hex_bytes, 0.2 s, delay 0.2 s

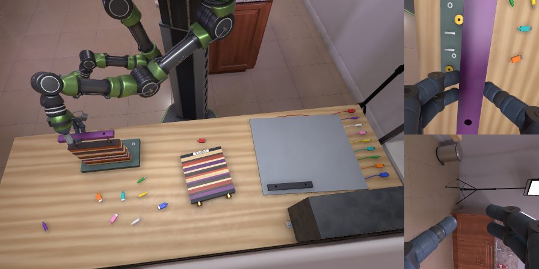R -769 956 807, -90 26 -36, -24 -97 -10, 34, tips 0 -26 146, 12 25 146, -12 25 146. L -480 770 407, 1 100 1, 11 1 -99, 22, tips 0 20 145, 12 -20 146, -12 -20 146. Base. Camera 1923, 0 88 47, 100 0 0

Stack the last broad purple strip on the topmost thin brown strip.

800800800800800800BAE8008008008008008008008008007F980488480180B7FFF0A800800800800800800800800800800800800
